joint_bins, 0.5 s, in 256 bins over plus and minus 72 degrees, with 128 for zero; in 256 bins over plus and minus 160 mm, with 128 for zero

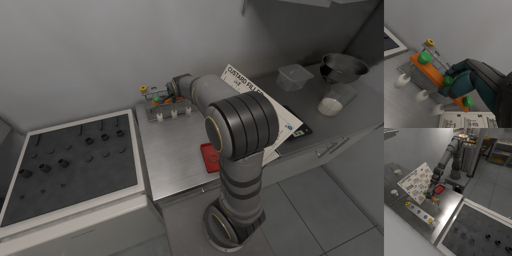R joints -16 10 -14 111 -1 11 4, 563 29 204, 20 0 -98, 98 -1 20, 20, tips 13 22 104, 20 55 105, 5 54 106. Torso joints 595. Base. Head -19 52. Camera 11 134 690, 59 -21 -78, -33 -94 0

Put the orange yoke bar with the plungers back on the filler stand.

137 148 132 73 138 165 119 15 128 128 128 128 128 128 128 128 128 128 128 128 128 128 128
